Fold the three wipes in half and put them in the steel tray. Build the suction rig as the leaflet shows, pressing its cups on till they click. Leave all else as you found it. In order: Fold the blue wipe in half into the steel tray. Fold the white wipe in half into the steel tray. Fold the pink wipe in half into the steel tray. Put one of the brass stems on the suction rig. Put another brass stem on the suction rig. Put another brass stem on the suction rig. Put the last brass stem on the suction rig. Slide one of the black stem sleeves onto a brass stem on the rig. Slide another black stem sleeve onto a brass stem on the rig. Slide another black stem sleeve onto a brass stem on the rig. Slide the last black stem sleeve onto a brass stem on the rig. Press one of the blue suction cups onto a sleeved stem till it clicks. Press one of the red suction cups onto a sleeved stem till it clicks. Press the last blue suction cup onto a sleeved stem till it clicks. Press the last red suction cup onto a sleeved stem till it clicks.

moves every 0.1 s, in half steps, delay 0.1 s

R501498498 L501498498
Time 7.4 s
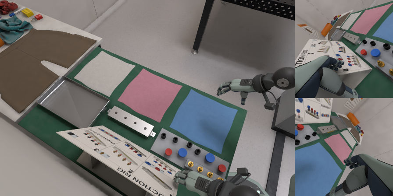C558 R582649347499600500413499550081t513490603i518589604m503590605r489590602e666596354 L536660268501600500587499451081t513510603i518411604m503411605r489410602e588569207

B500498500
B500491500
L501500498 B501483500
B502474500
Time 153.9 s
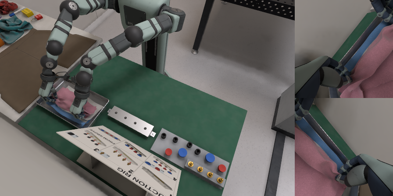C558 R375688369500600500450500413000t513530605i517543603m504542601r491541598e403622457 L416689348501600500550500587000t513468605i518457603m504459602r491460598e483625412

L505500503
L507500504
hold
hold
hold
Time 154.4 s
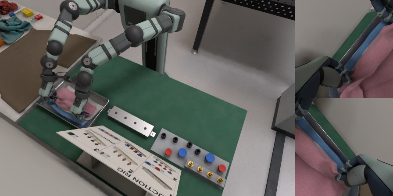C558 R375688369500600500450500413000t513530605i517543603m504542601r491541598e403622457 L416689348501600500550500587000t513468605i518457603m504459602r491460598e483625412

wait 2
R505490508 L506488506
R507478512 L506476509
R509464515 L510462511501500503500
R512458518 L512456515
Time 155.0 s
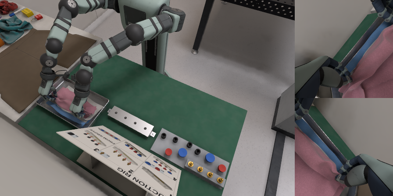C558 R375686370500600500450500413000t513530605i517543603m504542601r491541598e402620458 L416686349501600500550500587000t513468605i518457603m504459602r491460598e484623412

R512456518 L515452514
R513458520 L512454518
R513458520 L512452518
R512458522 L513452520
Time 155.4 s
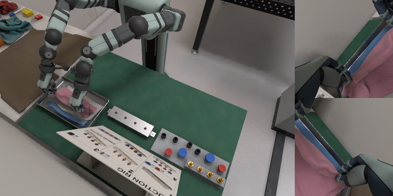C558 R377677374500600500450500413000t513530605i517543603m504542601r491541598e401612463 L418676352499600500549500587000t513468605i518457603m504459602r491460598e488614412

R515460522 L515452522
R515462522 L516452520
R514464523 L515454522
R514464523 L514456523
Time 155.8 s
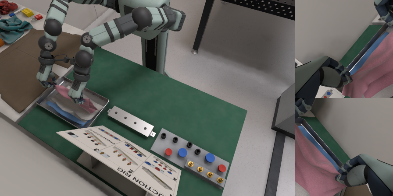C558 R380668378500600500450500413000t513530605i517543603m504542601r491541598e400606467 L421666356499600500550500587000t513468605i518457603m504459602r491460598e492605414

R515466524 L517458525
R519470526e492486519 L519460526
R522472529 L521462526
R524472530 L525464528
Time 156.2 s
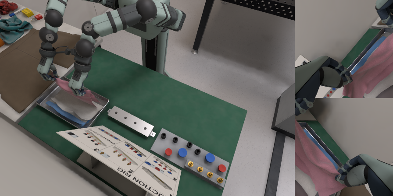C558 R383662384500600500450500413000t513530605i517543603m504542601r491541598e399600472 L424658362500600500549500587000t513468605i518457603m504459602r491460598e496598416

R528472530 L530466531
R532474531 L534468532e534476499
R534480532 L534474532e534478499
R533486534 L534482532
